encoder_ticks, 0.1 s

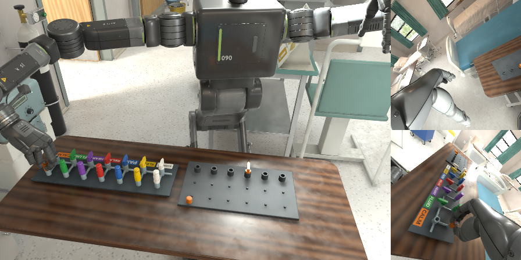R joints 99 82 -109 58 -45 82 83, 379 -587 919, 0 0 -100, 41 91 0, 3, tips 6 37 123, 24 52 124, 6 58 126, -10 43 56, -22 42 51. L joints 120 65 -65 121 95 -106 56, 351 267 1227, 0 0 -100, -100 0 0, 96, tips 15 12 123, 21 -106 124, 4 -106 125, -13 -107 122, -28 -104 102. Torso joints 286. Base. Camera 1052 -239 1476, -82 8 -57, 9 100 0
3174,2977,806,2703,1538,2985,2996,3,6,37,123,24,52,124,6,58,126,-10,43,56,-22,42,51,3412,2786,1313,3423,3130,837,2684,96,15,12,123,21,-106,124,4,-106,125,-13,-107,122,-28,-104,102,286,0,0,2048

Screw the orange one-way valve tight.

3175,2974,807,2699,1539,2987,2996,0,18,49,120,23,49,122,5,50,122,-10,43,55,-21,41,52,3412,2786,1313,3423,3129,838,2684,96,15,12,123,21,-106,124,4,-106,125,-13,-107,122,-28,-104,102,286,0,0,2048
